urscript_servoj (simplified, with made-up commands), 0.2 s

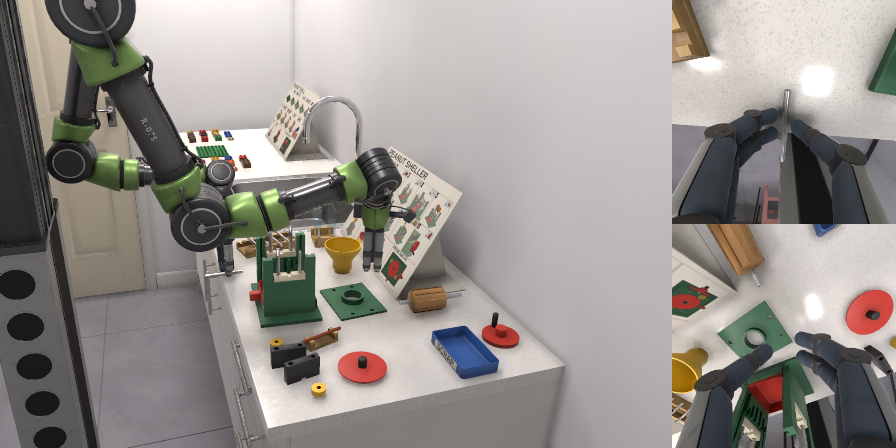R joints 2 14 92 36 -89 117, 578 -169 151, 0 0 -100, -41 -91 0, 24, tips 0 -21 145, 12 20 147, -12 20 147. L joints -4 -23 108 40 -84 89, 306 135 19, 0 0 -100, -2 -100 0, 13, tips 0 16 145, 12 -14 147, -12 -13 147. Torso joints 839. Base. Camera 124 -1182 709, 31 86 -39, 94 -33 3
right: servoj([0.0282, 0.2476, 1.6023, 0.6364, -1.5481, 2.0480])
right: rq_move(206)
right: set_thumb([0.000, -0.021, 0.145])
right: set_index([0.012, 0.020, 0.147])
right: set_middle([-0.012, 0.020, 0.147])
left: servoj([-0.0662, -0.3996, 1.8806, 0.7014, -1.4718, 1.5486])
left: rq_move(229)
left: set_thumb([0.000, 0.016, 0.145])
left: set_index([0.012, -0.014, 0.147])
left: set_middle([-0.012, -0.013, 0.147])
set_torso([0.839])
set_base([0.000, 0.000, 0.0000])

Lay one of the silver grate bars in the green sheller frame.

right: set_thumb([0.000, -0.020, 0.145])
left: servoj([-0.0664, -0.4052, 1.9145, 0.6995, -1.4923, 1.5676])
left: rq_move(220)
left: set_thumb([0.000, 0.019, 0.145])
left: set_index([0.012, -0.017, 0.147])
left: set_middle([-0.012, -0.016, 0.147])
set_base([0.000, 0.000, 0.0002])
